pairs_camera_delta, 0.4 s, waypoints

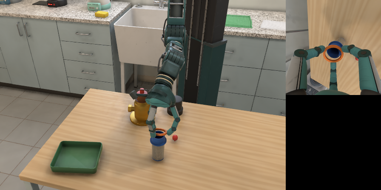R 54 121 932, -5 97 23, 55 -17 82, 52, tips 0 -35 152, 29 17 152, -30 17 152. Base. Camera 1603, -1 -83 -55

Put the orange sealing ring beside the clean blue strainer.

position x=+0 y=+9 z=+0 rotation rx=+5.5 ry=+0.5 rz=-0.9 grip=-15 thumb thumb_x=+0 thumb_y=+8 thumb_z=-2 index index_x=-9 index_y=-6 index_z=-3 middle middle_x=+9 middle_y=-8 middle_z=-3
